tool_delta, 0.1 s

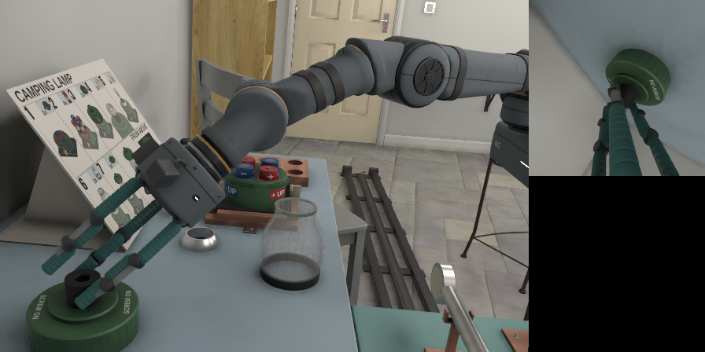R -204 332 522, -69 63 -36, 55 78 30, 46. Camera 406, 2 34 94, 100 -7 0

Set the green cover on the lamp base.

R500495495500500500492
